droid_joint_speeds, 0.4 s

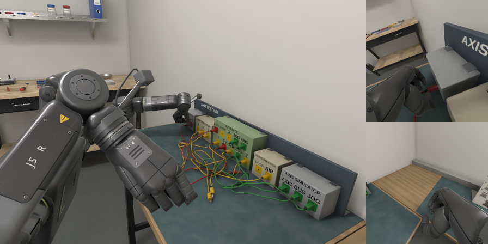R joints 162 63 -89 114 89 -111 108, 443 -312 272, 40 27 -88, 56 -83 0, 13, tips 17 27 106, 17 67 107, 6 43 74, -10 41 66, -22 39 59. L joints 126 62 -105 71 56 -99 122, 586 610 39, 32 14 -94, 39 -92 -1, 10, tips 17 -30 106, 18 -65 107, 7 -43 74, -10 -40 65, -21 -39 59. Torso joints 118. Base. Camera 407 -646 531, 12 93 -35, 99 -12 2

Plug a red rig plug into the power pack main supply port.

[0.00, 0.00, 0.00, 0.00, 0.00, 0.00, 0.00, 0.87, 0.000, 0.000, 0.000, 0.000, 0.000, 0.000, 0.000, 0.000, 0.000, 0.000, 0.000, 0.000, 0.000, 0.000, 0.000, -0.08, -0.02, 0.01, -0.05, -0.01, 0.08, 0.02, 0.88, -0.002, 0.010, 0.004, -0.002, -0.010, 0.004, 0.000, 0.001, 0.003, -0.001, 0.000, 0.004, 0.000, -0.001, 0.004, 0.000, 0.000, 0.000, 0.000]
